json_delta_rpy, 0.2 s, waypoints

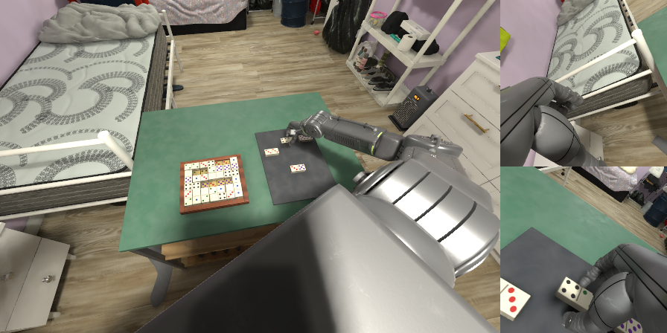R 469 -492 786, 8 18 -98, 90 -43 -1, 21, tips 13 16 105, 13 63 105, 5 36 62, -9 34 55, -18 33 50. L 433 364 1135, 0 0 -100, -100 0 0, 81, tips 13 10 103, 18 -89 104, 3 -90 105, -11 -90 102, -24 -88 86. Base. Head -35 57. Camera 110 -40 1417, 45 -31 -84, -57 -82 0

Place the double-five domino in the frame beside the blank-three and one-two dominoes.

{"right": {"position": {"x": -7.7, "y": -67.4, "z": -9.8}, "rotation": {"roll": -0.7, "pitch": -0.1, "yaw": -1.0}, "grip": 0.27, "thumb": {"thumb_x": 0.1, "thumb_y": -0.6, "thumb_z": 0.1}, "index": {"index_x": -0.1, "index_y": 0.8, "index_z": 0.4}, "middle": {"middle_x": -0.3, "middle_y": 0.1, "middle_z": 0.0}, "ring": {"ring_x": -0.3, "ring_y": 0.0, "ring_z": 0.2}, "little": {"little_x": 0.3, "little_y": 0.1, "little_z": 0.0}}, "left": {"position": {"x": 0.1, "y": -0.1, "z": 0.0}}, "base": {"forward": 0.0, "left": 0.1, "turn_left": 0.0}}
